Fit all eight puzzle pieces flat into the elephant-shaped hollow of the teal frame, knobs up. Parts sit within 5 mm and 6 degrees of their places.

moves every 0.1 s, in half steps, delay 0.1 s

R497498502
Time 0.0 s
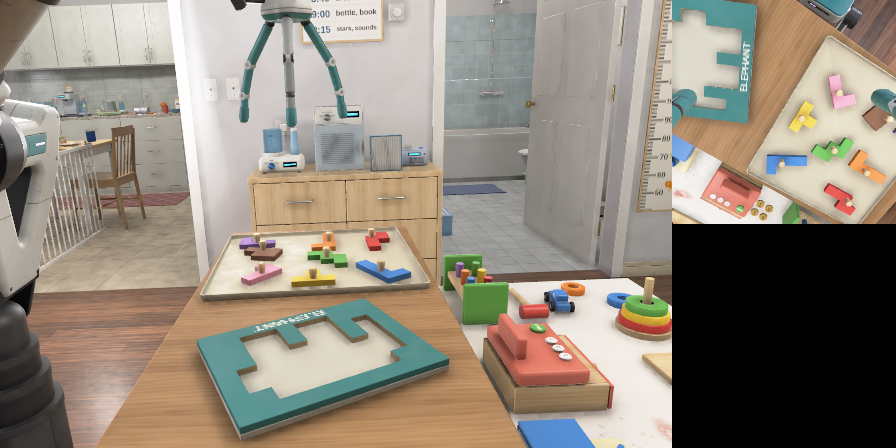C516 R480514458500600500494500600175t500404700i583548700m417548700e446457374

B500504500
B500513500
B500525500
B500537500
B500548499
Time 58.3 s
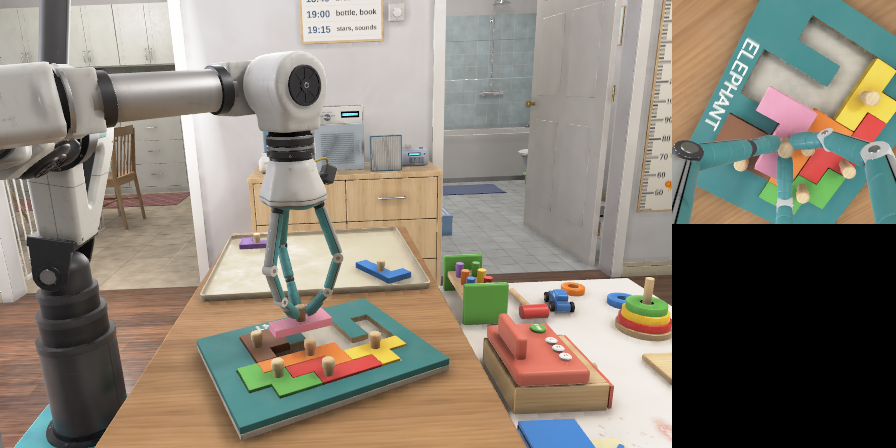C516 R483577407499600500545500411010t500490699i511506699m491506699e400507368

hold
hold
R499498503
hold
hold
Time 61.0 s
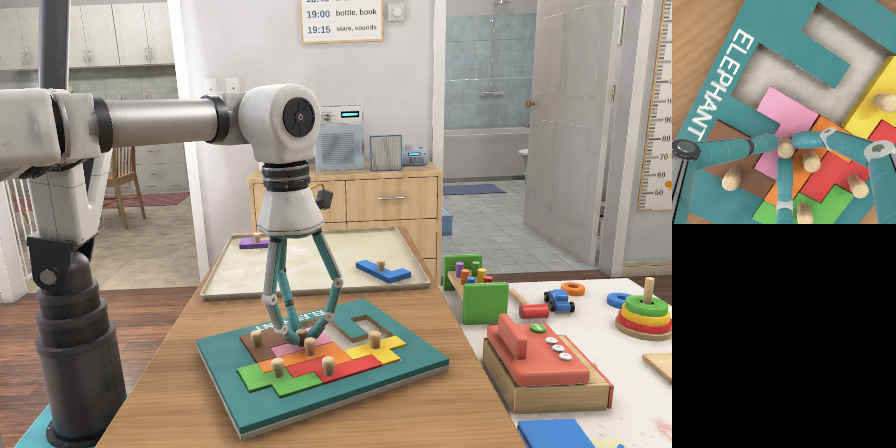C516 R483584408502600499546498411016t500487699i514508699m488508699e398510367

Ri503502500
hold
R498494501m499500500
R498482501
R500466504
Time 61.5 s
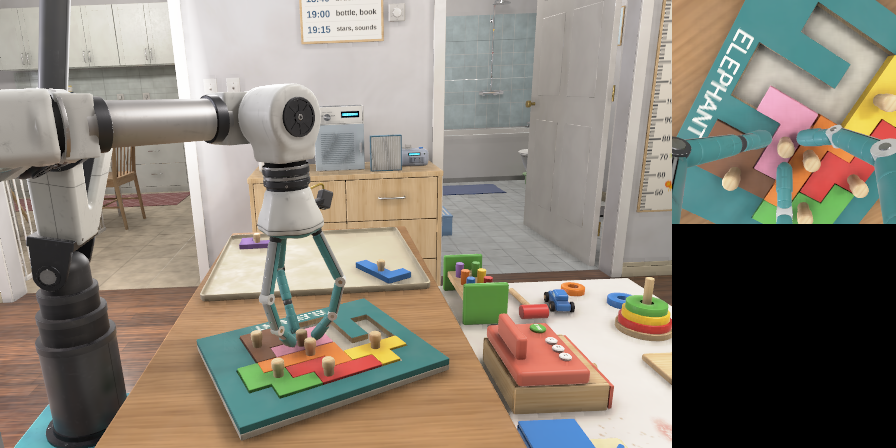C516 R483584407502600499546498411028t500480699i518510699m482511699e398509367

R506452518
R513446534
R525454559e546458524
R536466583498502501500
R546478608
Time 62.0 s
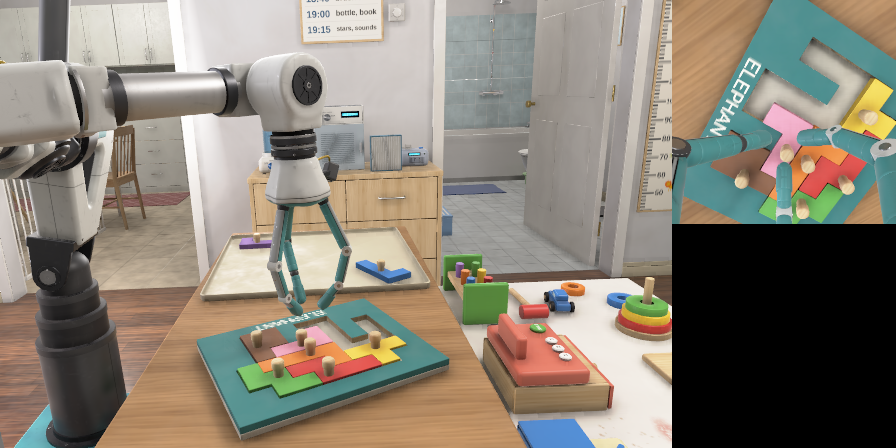C516 R487574417502600499546498411028t500480699i518510699m482510699e406502371

R552488622501502502500
R555494628e596458567
R556498629503502501500e597462576
R557498631e595464584
R557498631502502499500e591470590
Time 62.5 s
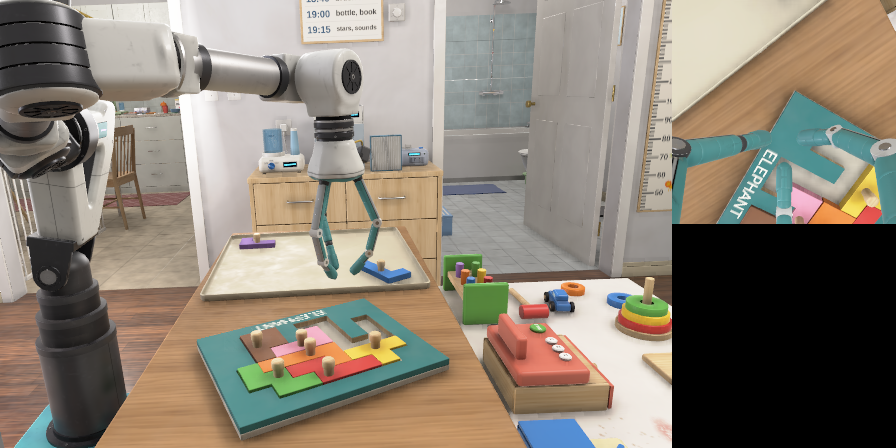C516 R500573445501600499545499410028t500480699i518510699m482510699e428492388

R553496624502502499500
R551498616
R546502608502502499500
R543508598
R535518581500502500500
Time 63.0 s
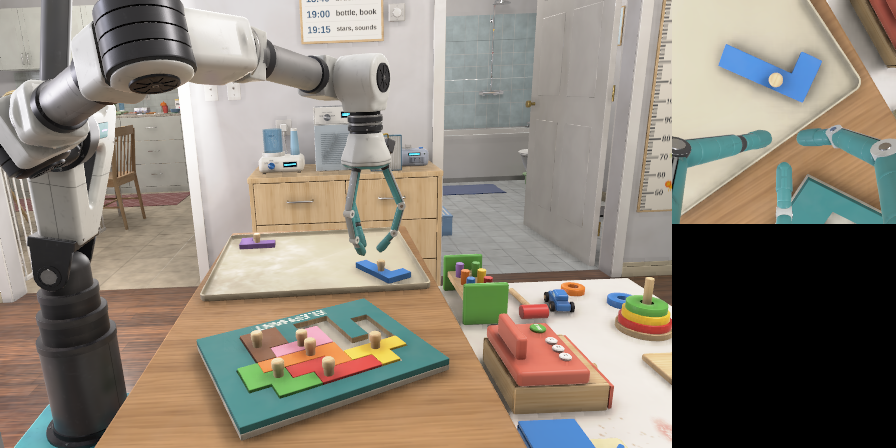C516 R512574471500600499543499410028t500480699i518510699m482510699e446489408

R529526566e539510560
R517538546
R508544526502500499500
R502544511
R499536503
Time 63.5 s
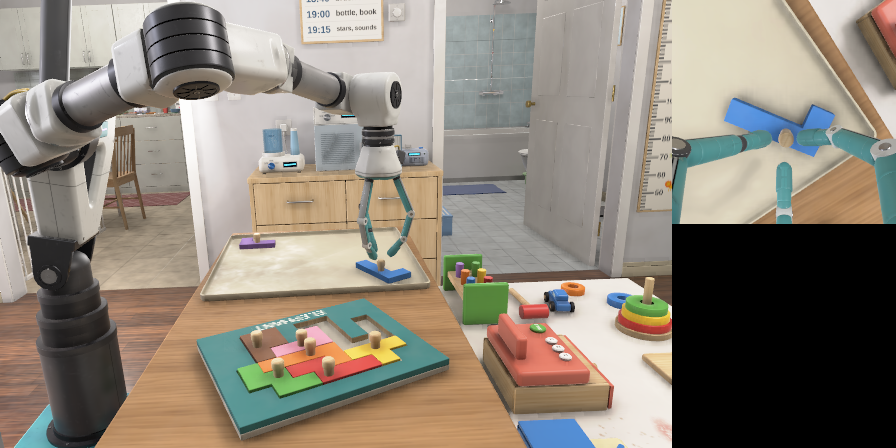C516 R516582481500600499543500410028t500480699i518510699m482510699e452491417

R498520501
R498506501
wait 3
Rt500502500i498498500m502498500
Rt500504500i496497500m504497500
Ri496497500
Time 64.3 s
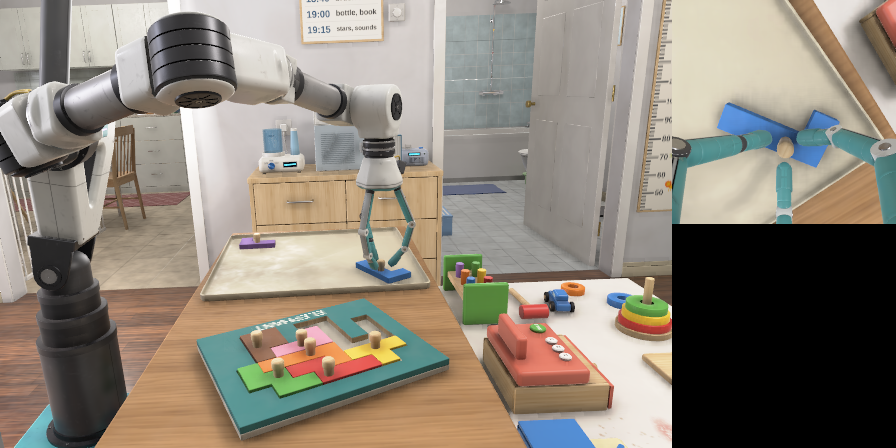C516 R517586481500600500543500410025t500481699i517510699m483510699e452493417

Rt500504500i496498500m504498500
Rt500504500i496498500m504498500
Ri496498500m504498500
Rt500504501i496498500m504498500
Rt500504501i499500500m501500500
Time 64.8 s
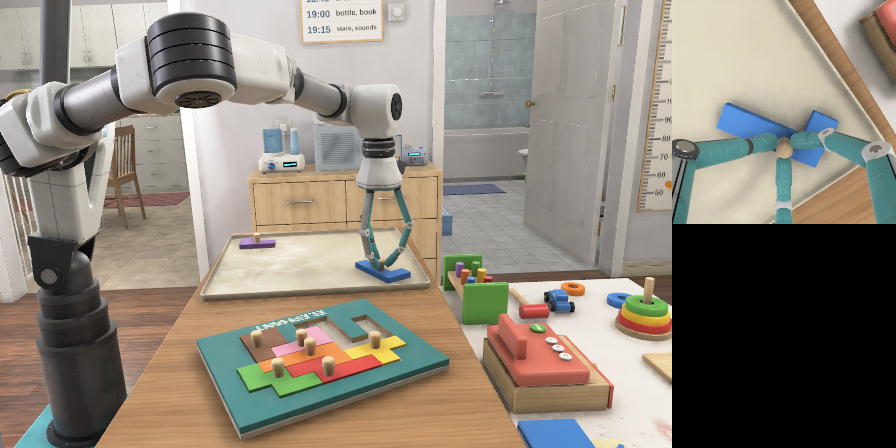C516 R517586481500600500543500410013t500487699i512506700m488507700e452493417

Rt500501500i496498499m504498499
Rt500506497i489494496m511494496
Rt500510495i483490493m517490493
Rt500513495i481490492m519489492
R497494502t500512495m518490492
R497482502
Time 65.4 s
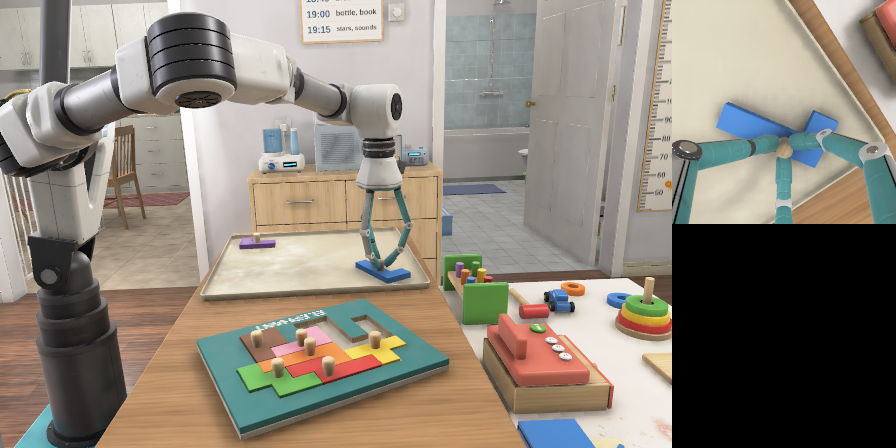C516 R517586481500600500543500410010t500489699i510506700m490506700e452493417

R498464501
R496444498500494500500
R495432491500484500500e489478493
R488436479500466500500e482478480
R484448465500448500500e479486471
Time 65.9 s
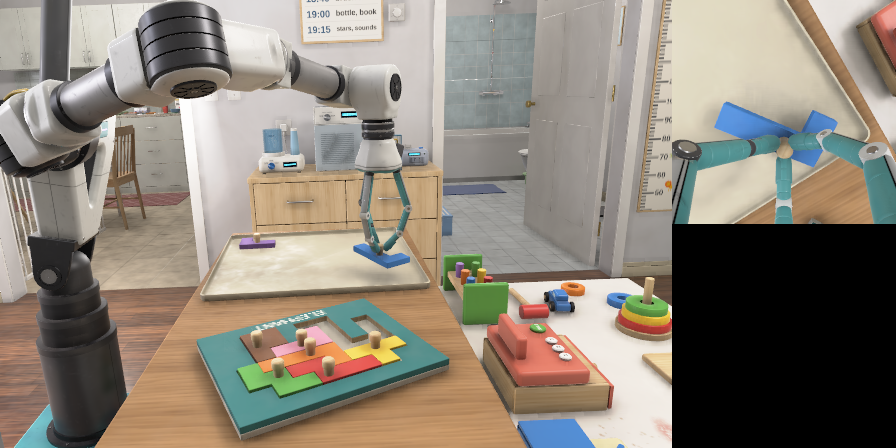C516 R516575479500600500551500414010t500489698i510506700m490506700e450489415

R478468450498428501500
R473482442500416500500
R471494438500408500500
R473498437500406500500e469520446
R473496437498406501500
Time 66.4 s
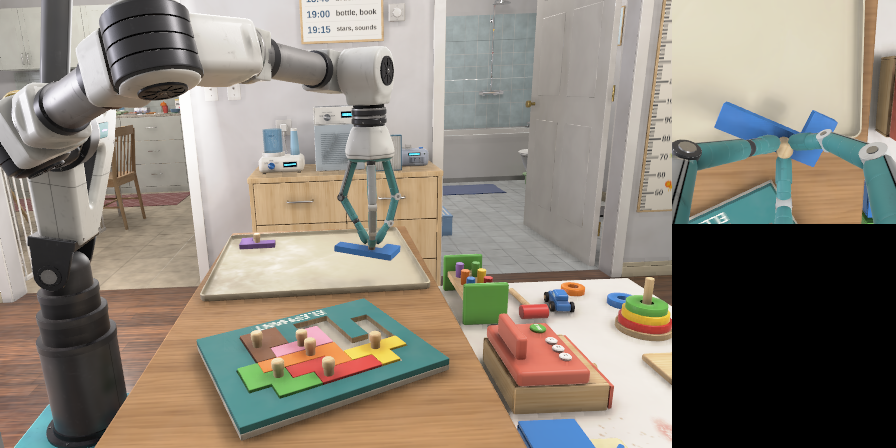C516 R511571466500600501593500463010t500489698i510506700m490506700e443491403

R473496437498406501500
R471498438498406501500
R473498437500406500500e463522452
R473496437500406500500e459518452
R473496437500406500500e458516455
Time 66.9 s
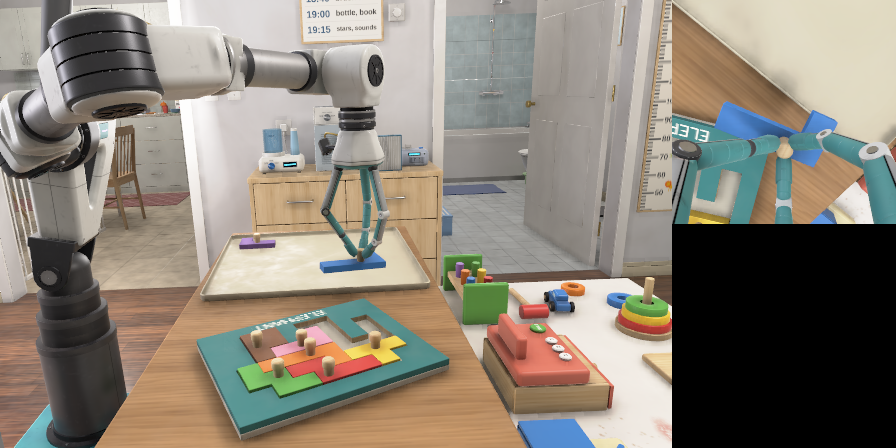C516 R505571451500600500594500535010t500489698i510506700m490506700e434495391

R471498438498406501500
R473498437498406501500
R473498437498406501500
R473496437498406501500e458518464
R473496442500410500500
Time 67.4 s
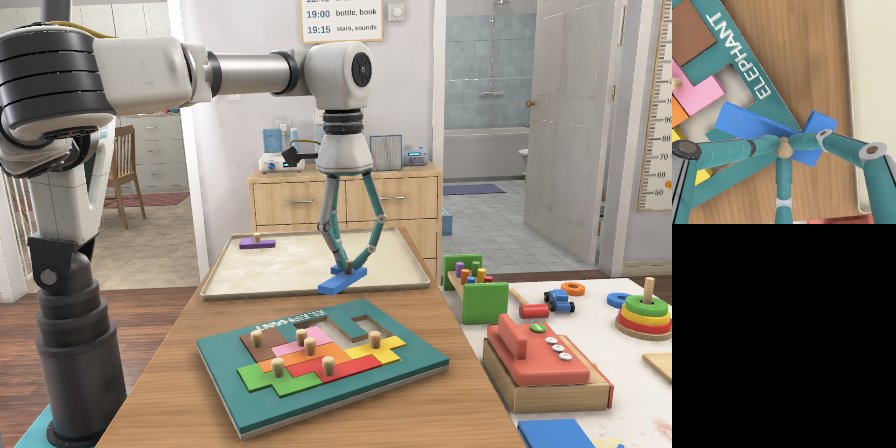C516 R499571436500600500545500589010t500489698i510506700m490506700e424500382

R475496445500414500500
R477498448500422500500
R479500452498428501500
R482504460497438499500
R483510466498446501500e474512483
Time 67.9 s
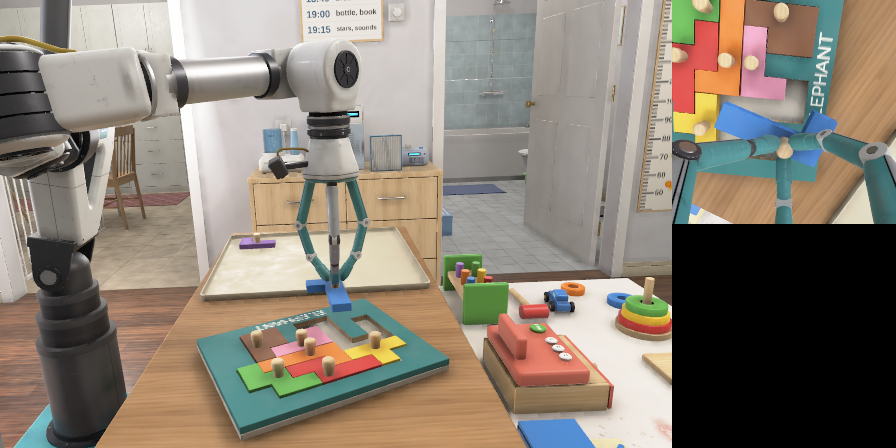C516 R495571425500600500490500600010t500489698i510506700m490506700e417503377

R486522476500460500500t500510497m519490492e479510487
R491532484500474500500
R493538492500486500500
R496534498
R498520501
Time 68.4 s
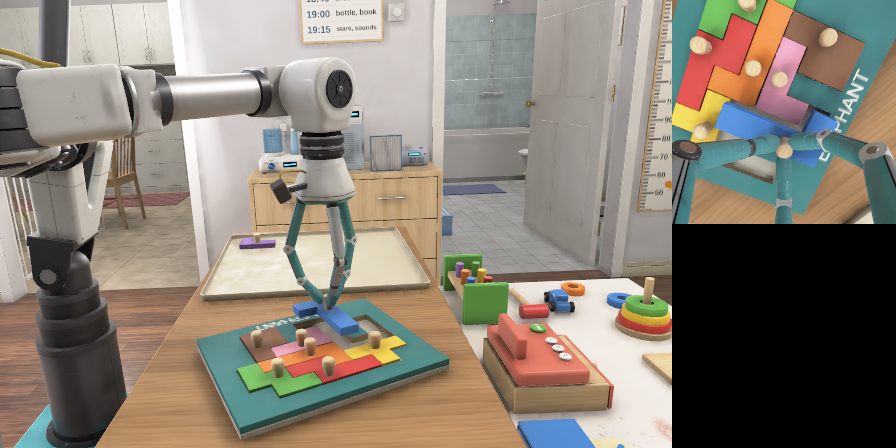C516 R493578420500600500466500594010t500489699i510506700m490506700e413507374

R499506503499500498500
hold
hold
hold
R498498501503498501500
R498502501505496501500
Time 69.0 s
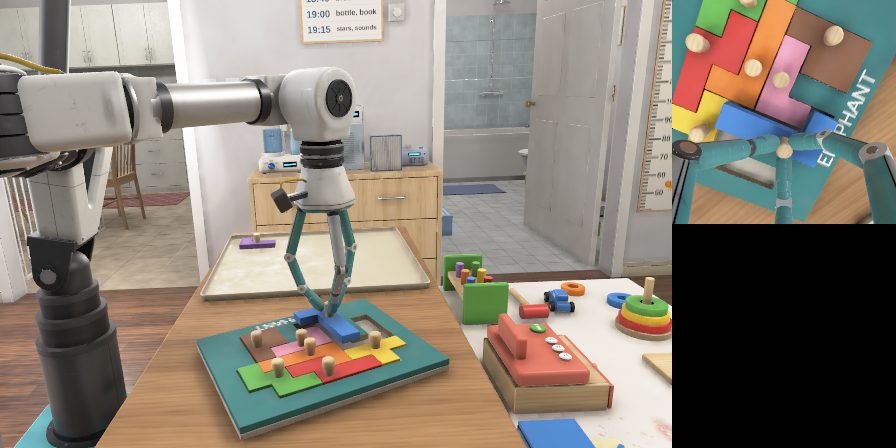C516 R493580420500600500466500594010t500489699i510506700m490506700e413507374

R497506499506496503500
R498508501
R498510501
R497510502
R497510502
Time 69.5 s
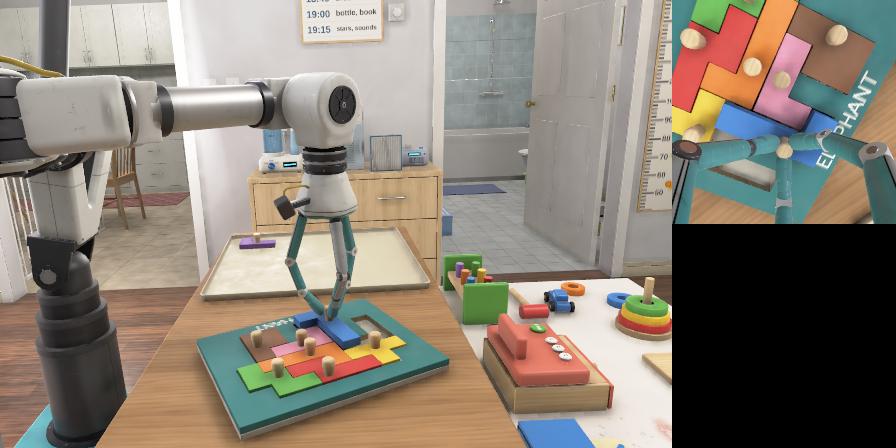C516 R493582420498600503464497593010t500489699i510505700m490506700e413508373

R498510501
R498508501
hold
hold
hold
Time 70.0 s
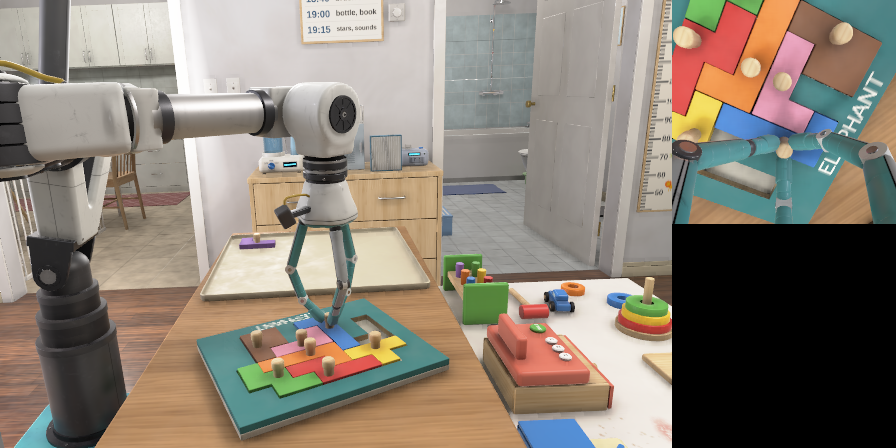C516 R493584420498600503464497593010t500489699i510506700m490506700e413509373

Rt500505498i490496496m510495496
Rt500501500i500500501m500500501
Rt500499500i501500500m499500500
Rt500498500i501501500m499501500
Ri502501499m499501499
Rt500497500m498501500
Rt500493501i506504500m494503500
Rt500494501m495503500
hold
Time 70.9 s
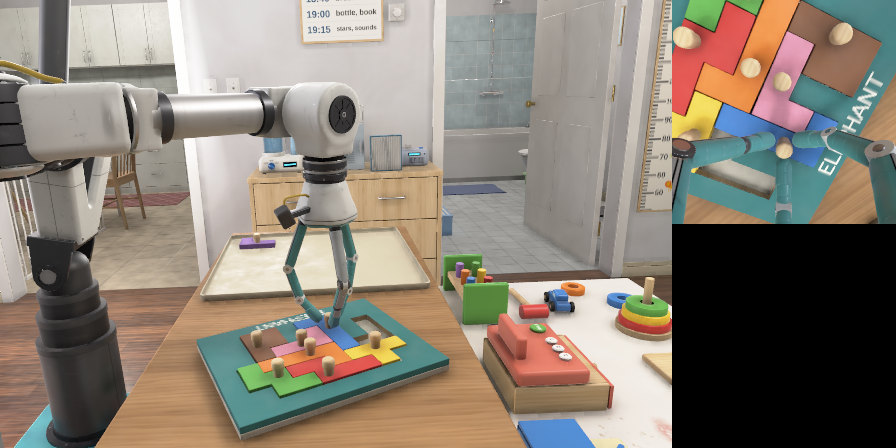C516 R493584420498600503464497593026t500481700i517510700m483509700e413509373

Rt500499500
R499488503
R498474504
R496458514500502500500
R494448529500506500500
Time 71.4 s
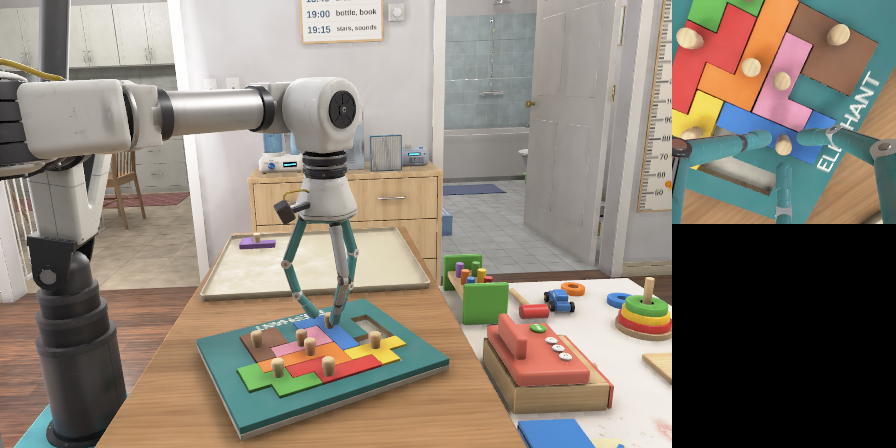C516 R493581420499600503464496593028t500480700i518510700m482510700e413508373

R490450554500510500500
R485460582500516500500e526476517
R477474608498520501500e538472526
R470486628498526501500e547472533
R465492640498528501500e556476541
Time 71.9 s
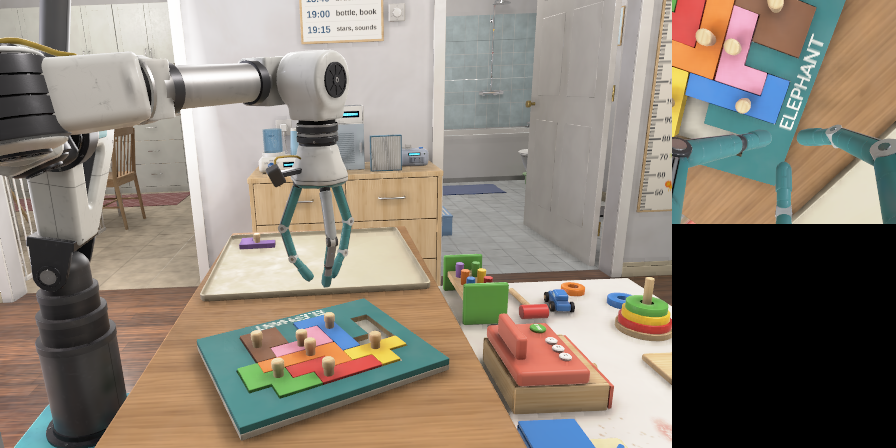C516 R489573439499600502477497597028t500480700i518511700m482510700e419502378

R461496645500528500500e560476548
R457498645500528500500e560472553
R454498644500528500500e562470559
R450498642500530500500e564474567
R447498641500530500500e565472576
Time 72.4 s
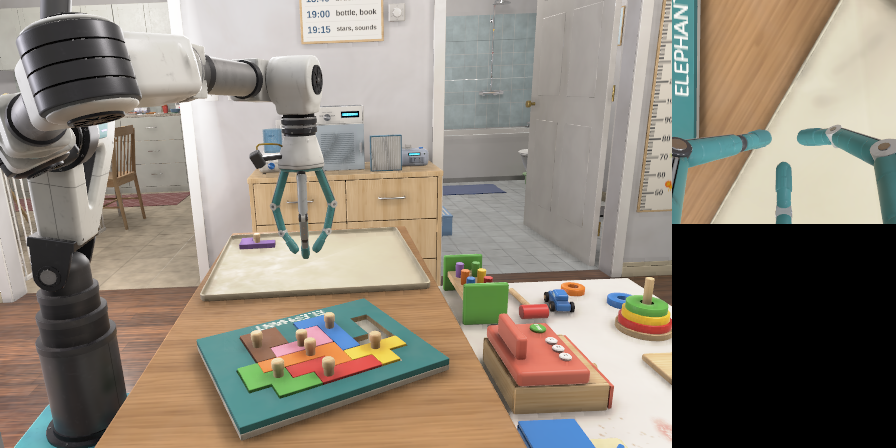C516 R481573469500600501497499600028t500480700i518511700m482510700e431496388

R442498640500528500500e562472580
R438498637500528500500e560472588
R437496635501528502500e555468591
R435498632501530502500
R434498626500528500500
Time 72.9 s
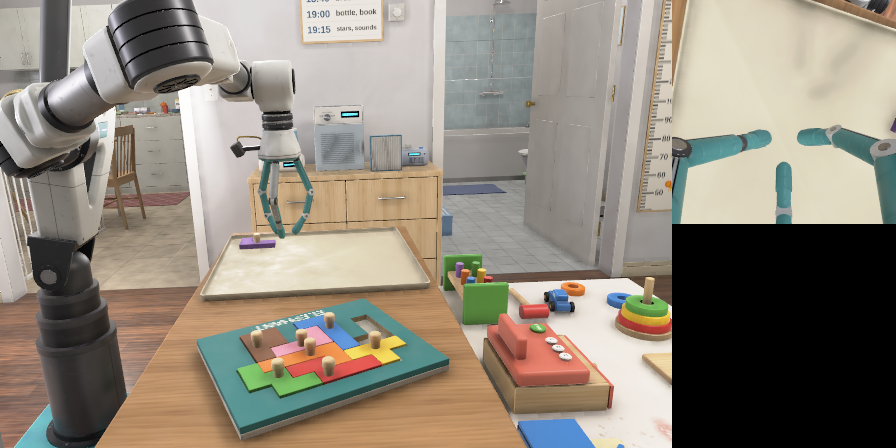C516 R466573503500600500522500598028t500480700i518511700m482510700e449487414

R434498619500526500500
R436500609502524499500e528476597
R440504597502524499500
R447512584500520500500
R455524570501518502500
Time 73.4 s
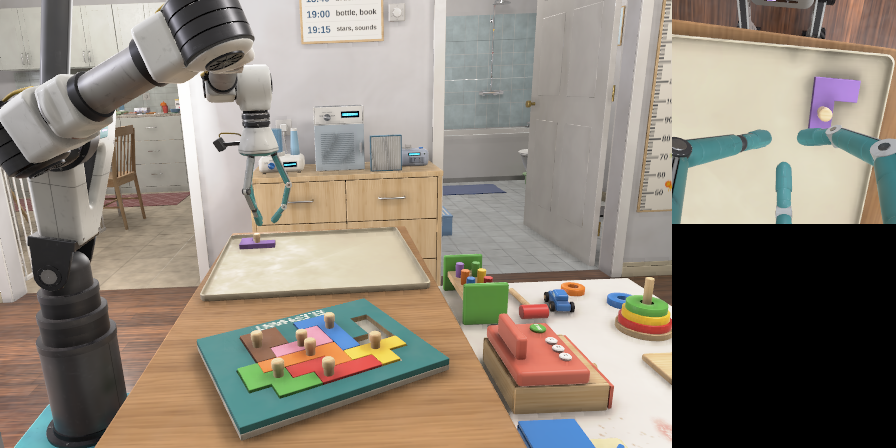C516 R453574527501600499540500592028t500480700i518511700m482510700e456481438

R465536552501512502500
R479546531502508499500
R488546516502504499500
R495540507
R497528502
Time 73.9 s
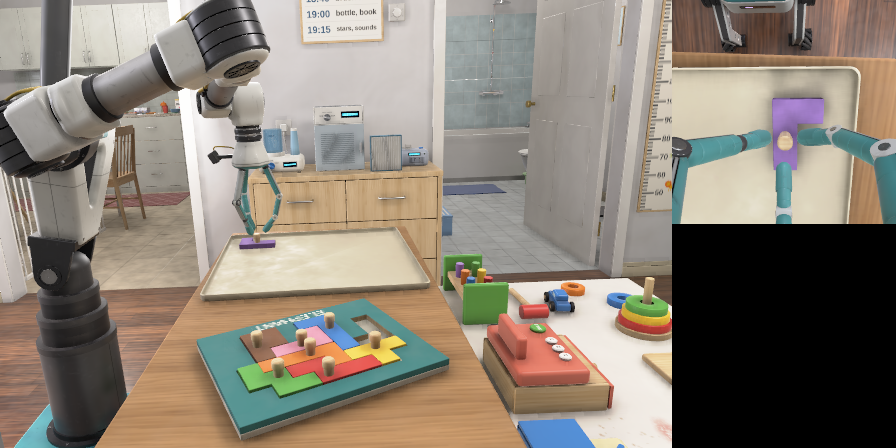C516 R448584534500600500546500589028t500480700i518511700m482510700e459485447

R498514501
hold
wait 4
R498500501
hold
hold
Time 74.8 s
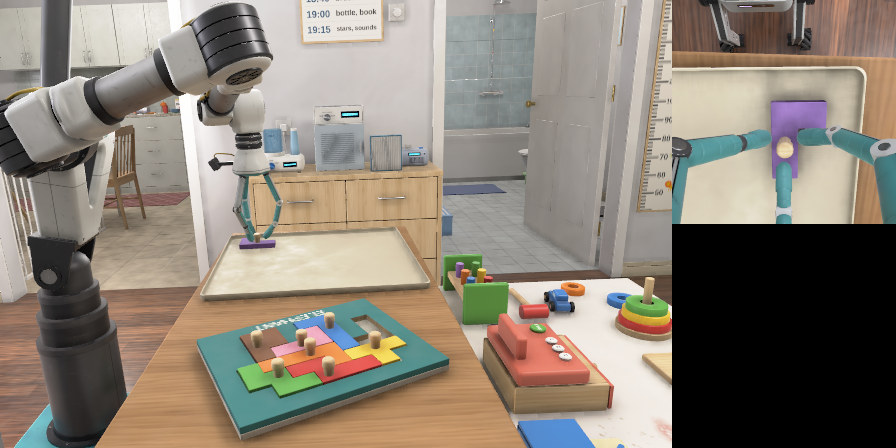C516 R448586534500600500546500589028t500480700i518511700m482510700e460487447

hold
Rt500503500i497498500m503498500
Rt500505500i495497500m505497500
Rt500505500i495497500
Rt500505500i495497500m505497500
Rt500505500i495497500m505497500
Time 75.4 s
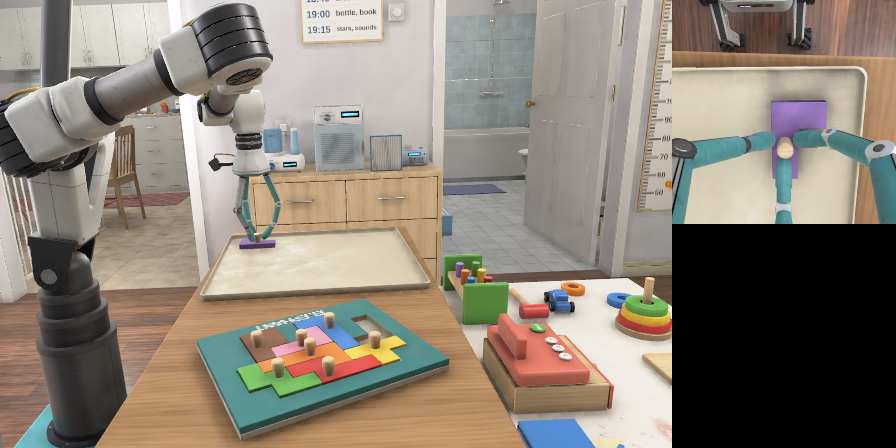C516 R448586534500600500546500589017t500485700i513508700m487507700e460487447

Rt500505500i495497500m505497500
Rt500501500i497499499m502499499
Rt500506497i491495496m509495496
Rt500511495i485491493m515492493
Rt500514495i482489492m519490492
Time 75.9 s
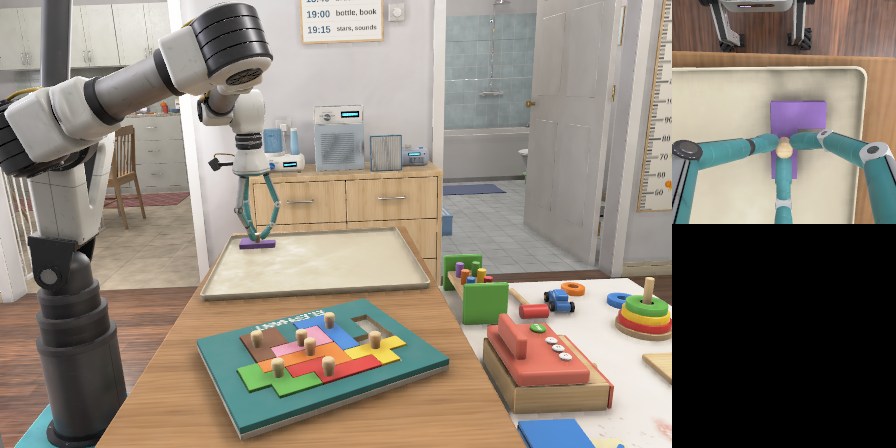C516 R448586534500600500546500589011t500489699i510506700m489506700e460487447

R498496501
R498482501
R500464500i482489492e491480489
R505444493500494500500e485470478
R510434481500488500500
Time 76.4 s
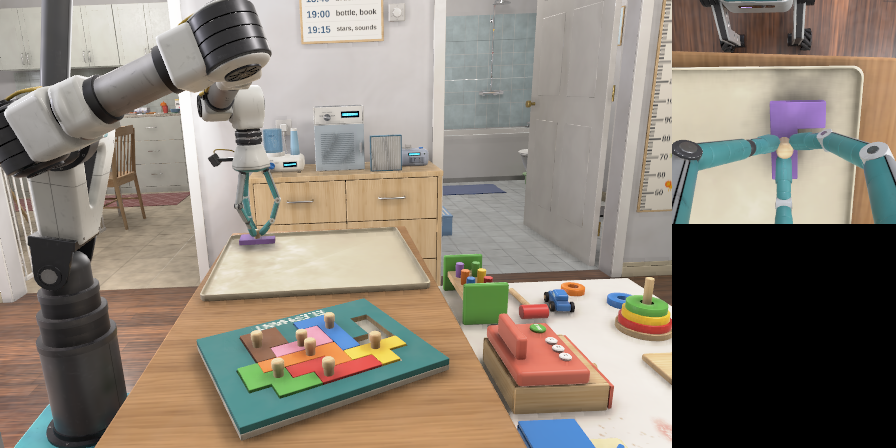C516 R449581533500600500545500589010t500489699i510506700m490506699e458483445

R525440456500476500500
R542450429500462500500
R558468400498448501500
R566484381498438501500e471534381
R571494374497434499500e463536380
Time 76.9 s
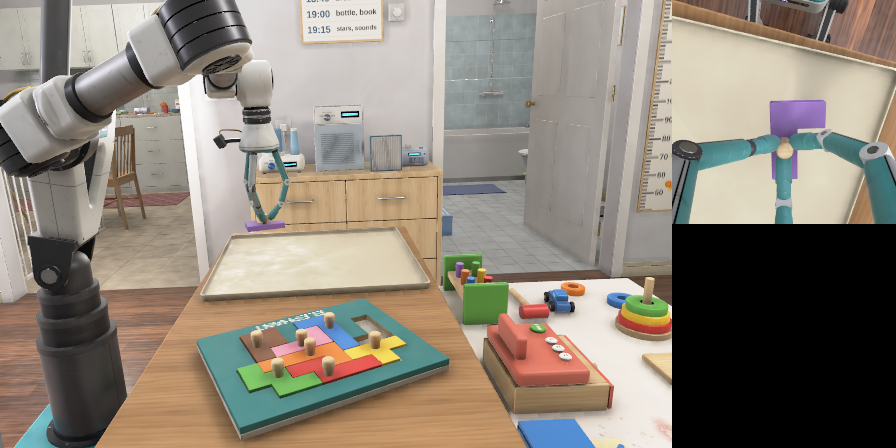C516 R459571516500600501515499599010t500489699i510506700m490506699e453485425

R573498370499432498500e455540383
R571496371499432498500e450540390
R570498370499432498500e448546398
R571500367497432499500e447544408
R571498367497432499500e447540420
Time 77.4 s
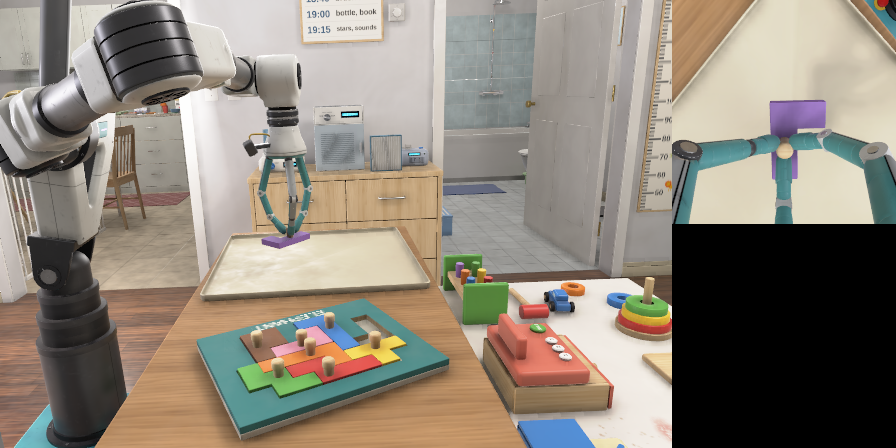C516 R476571486500600501463499593010t500489699i510506700m490506699e442494400

R569498368497432499500e447536429
R569496368499432498500e449530439
R566498365499432498500e454532448
R566498365498432497500e459530457
R561498370496434498500e463522464
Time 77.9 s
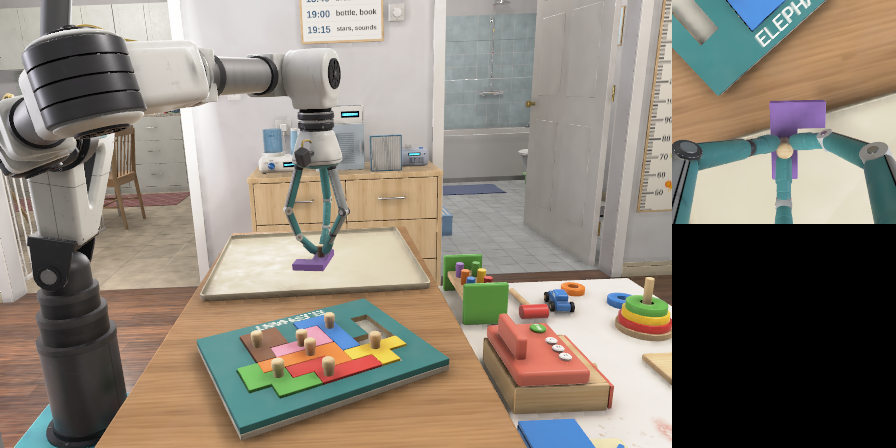C516 R492571454499600501421499561010t500489699i510506700m490506699e430501386

R559496378496438498500
R553498388497444499500
R548500399499448498500
R540504410499454498500
R533508421499460498500
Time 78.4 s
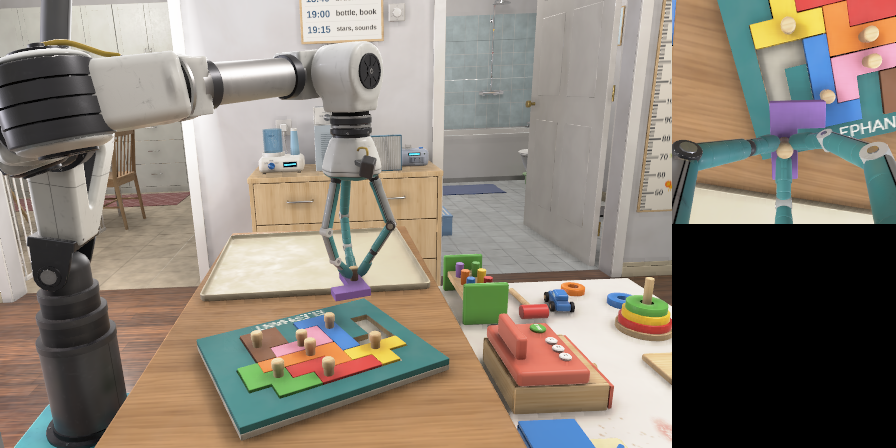C516 R505572429500600501402499521010t500489699i510506700m490506699e425505381

R525520444499472498500t500512496i481490492
R517532462499482498500e502510499
R508536482499490498500
R501532495
R498520501
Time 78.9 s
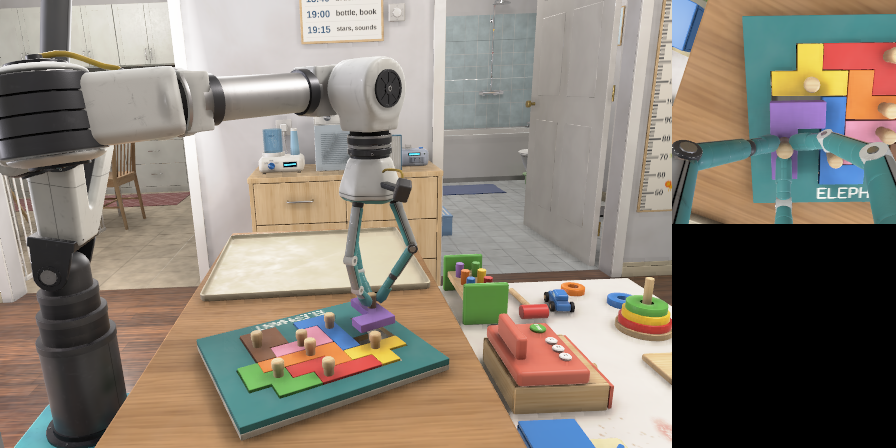C516 R509579420500600501400500506010t500489699i510506700m490506699e425507381

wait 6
R498496504
hold
hold
R497496502
hold
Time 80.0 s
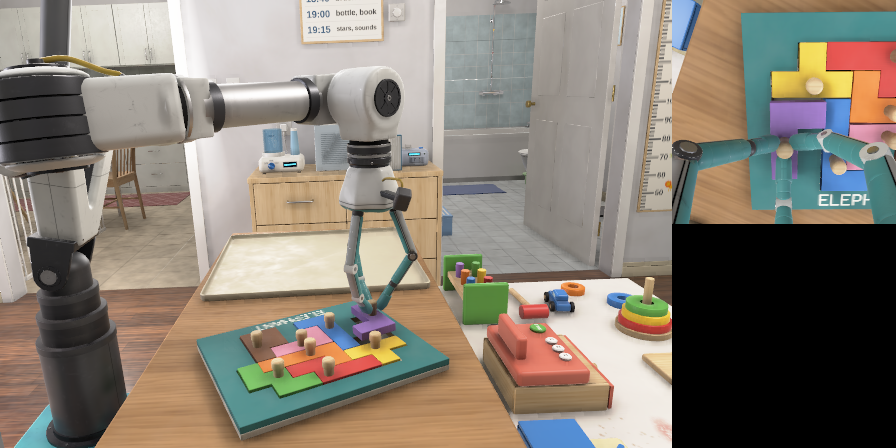C516 R509580420500600500400500506010t500489699i510506700m490506699e425508380

hold
R498498501498500501500
R499502503496500505500
R499506503496502505500
R499508503
R498510501
R498510501
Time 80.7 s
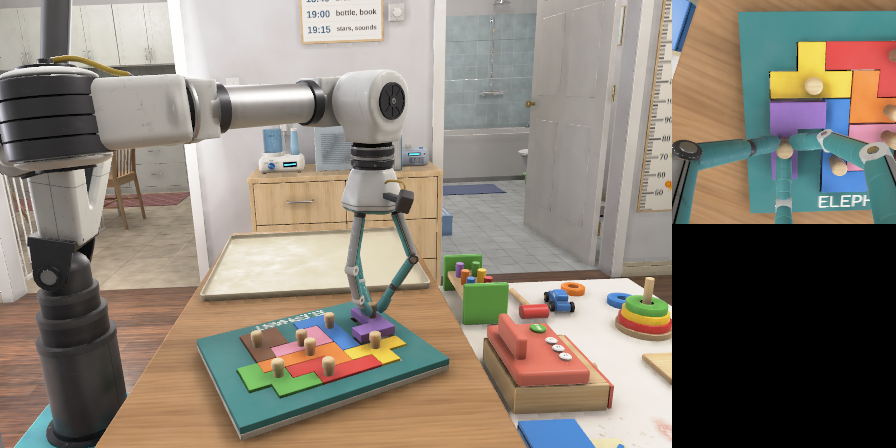C516 R509582420498600498400498507010t500489699i510506700m490506699e426508382

R498510501
R498510501
R497508502
hold
hold
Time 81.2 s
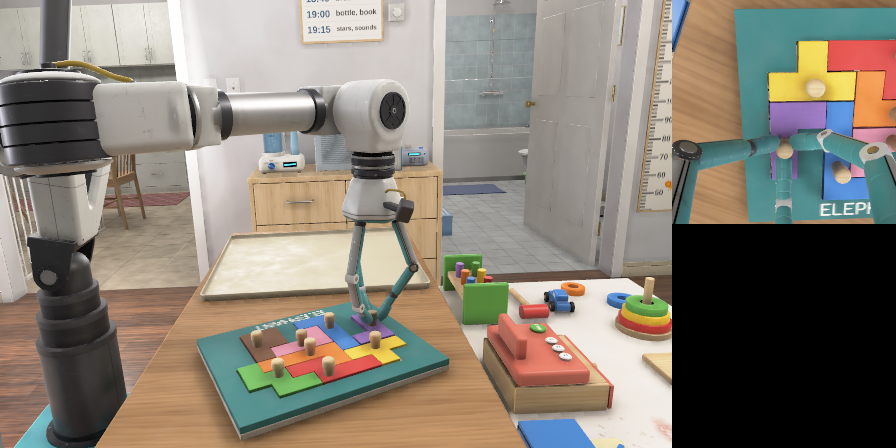C516 R509584420498600498400498507010t500489699i510506700m490506699e426509382

hold
Rt500506498i490494496m509496497
Rt500499500i500500501m500500501
Ri501500500m499500500
Rt500499500i501501500m499501500
Rt500498500i501501499m498501499
Rt500497500i502501500
Rt500493500i506503500m494503500
Ri505503500m495503500
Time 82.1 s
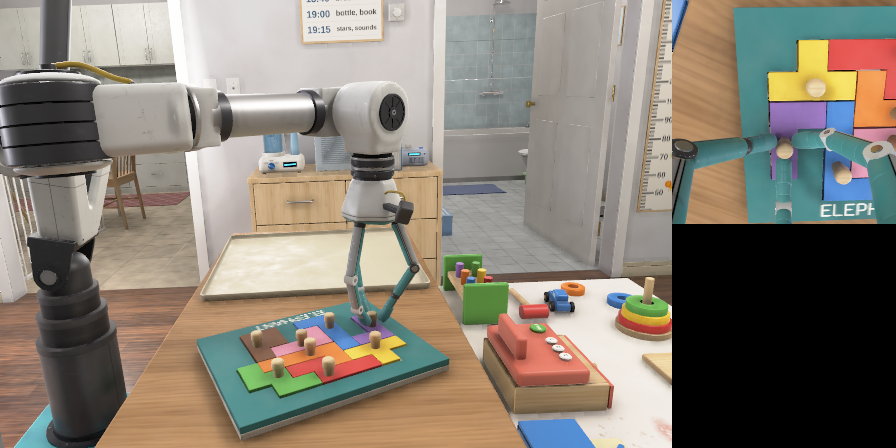C516 R509585420498600498400498507020t500484699i514508700m486508699e426509382

hold
hold
R498488501
R498472501
R497450502
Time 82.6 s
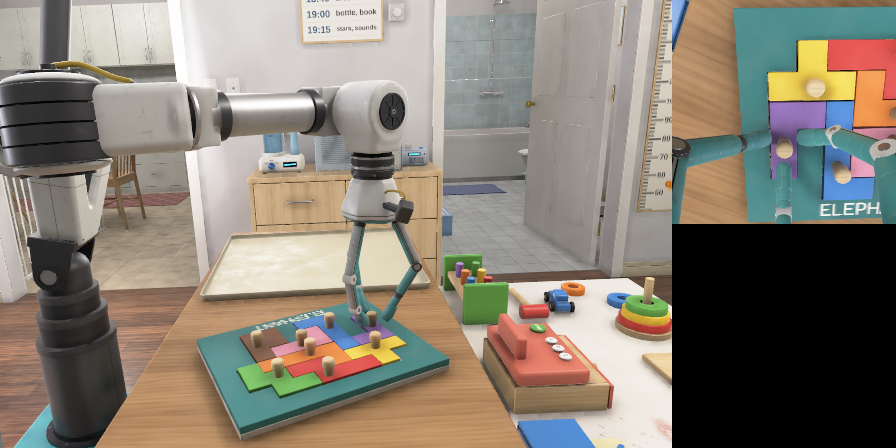C516 R509583420498600498400498507028t500480699i518510700m482510699e426509382

R492432502502498496500
R485418502e484478493
R474404503502500496500e482470492
R463398508
R452398509
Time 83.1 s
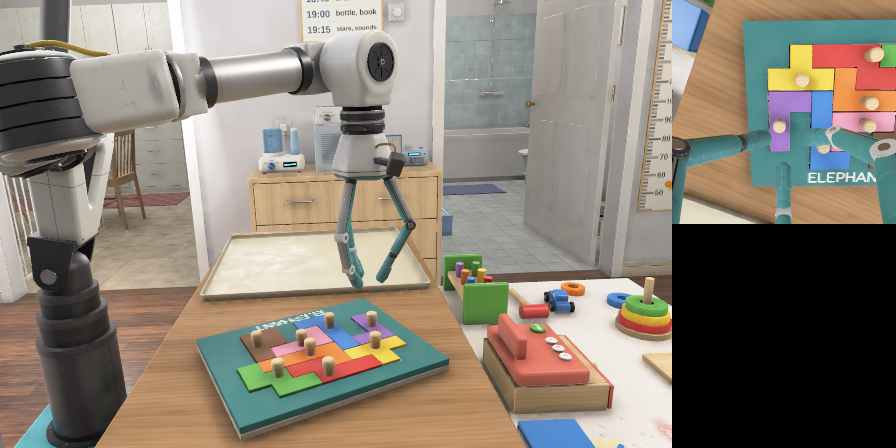C516 R505565420501600500400501507028t500480699i518510700m482510699e422503380

R449410508
R449424508
R458442508
R466460506
R477474504
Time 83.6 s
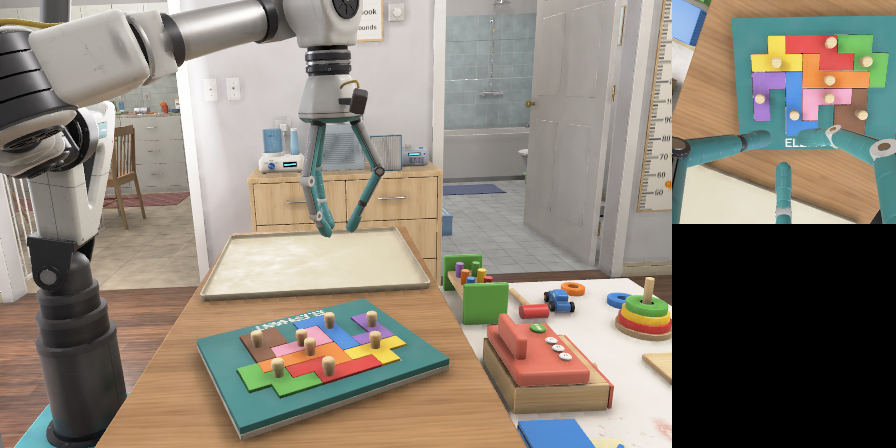C516 R495549422501600500400501507028t500480699i518510700m482510699e417500377

hold
R495494503
hold
hold
hold
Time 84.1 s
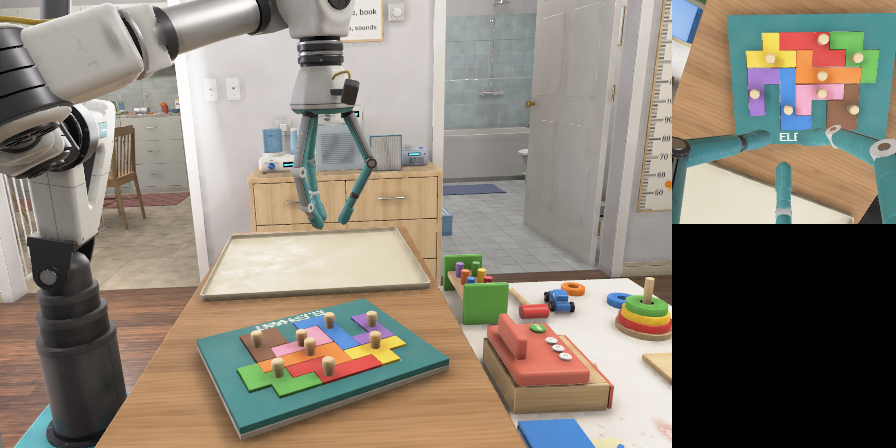C516 R494548422500600500400500507028t500480699i518510700m482510699e417500377

hold
hold
hold
hold
hold
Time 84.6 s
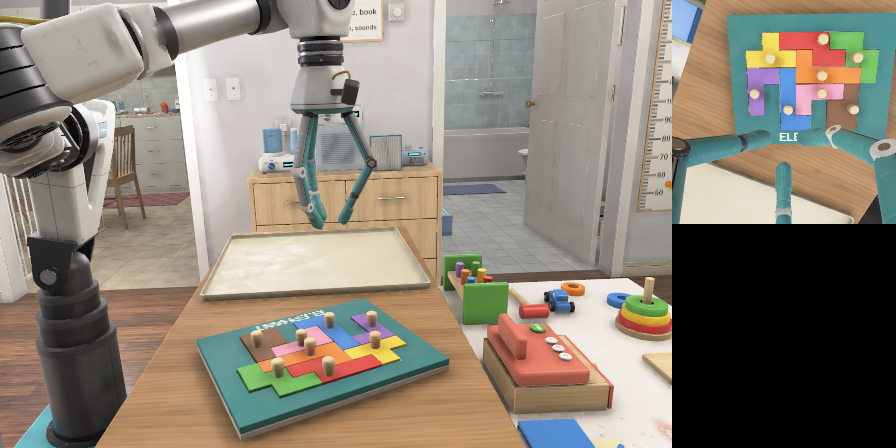C516 R494548422500600500400500507028t500480699i518510700m482510699e417500377

done
